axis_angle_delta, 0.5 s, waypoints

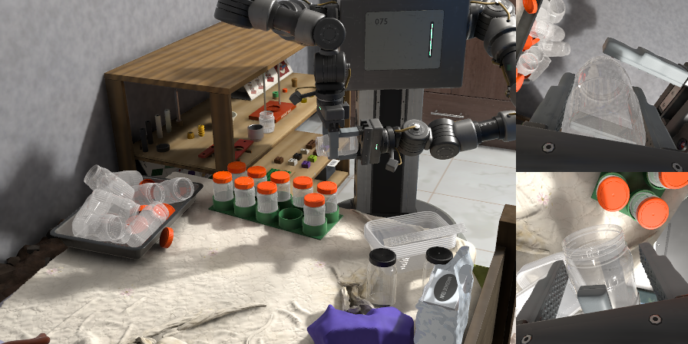R 454 -218 263, 0 1 -100, -99 -17 0, 72. L 453 -212 267, 18 -98 0, 19 4 98, 54. Base. Camera 1943 -280 923, -90 -7 -44, -6 100 -5

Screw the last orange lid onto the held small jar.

right position: 0.5 -3.1 -0.5; rotation: -0.01 0.02 1.00 2.5
left position: -0.9 5.2 0.1; gripper: 4.5
base: 0.0 0.0 0.0
